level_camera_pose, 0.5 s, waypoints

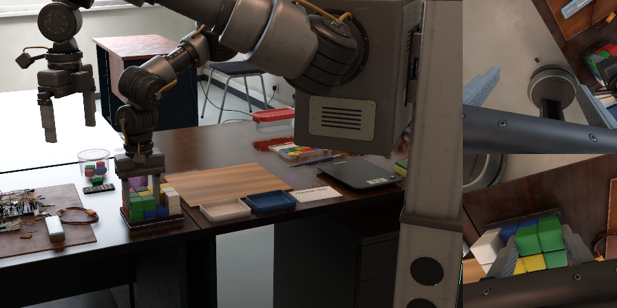R -221 557 1304, 0 100 0, -92 0 -38, 60. L -319 318 1114, 0 100 0, 41 0 91, 110. Base. Camera 621, 0 32 95, 100 1 0
R445639576500600500408500462060 L420579529500600500541500591110 B500500500

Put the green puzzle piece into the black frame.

R445639576500600500408500462075
